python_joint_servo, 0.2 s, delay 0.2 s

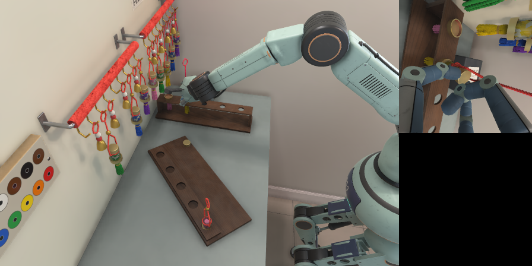R joints 3 41 79 103 -42 -31, 676 -199 920, 44 -68 -59, -25 -72 65, 27, tips 0 -16 134, -18 -11 95, -23 15 150. Torso joints 210. Base. Camera 418 679 1564, 16 -70 -69, -97 -23 0
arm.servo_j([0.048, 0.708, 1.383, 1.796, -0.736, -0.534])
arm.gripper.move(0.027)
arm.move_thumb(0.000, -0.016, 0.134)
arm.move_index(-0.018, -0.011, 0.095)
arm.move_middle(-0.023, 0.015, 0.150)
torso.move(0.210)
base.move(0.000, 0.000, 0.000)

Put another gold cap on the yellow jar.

arm.servo_j([0.051, 0.726, 1.368, 1.787, -0.730, -0.528])
arm.gripper.move(0.011)
arm.move_thumb(0.000, -0.014, 0.133)
arm.move_middle(-0.018, 0.010, 0.148)
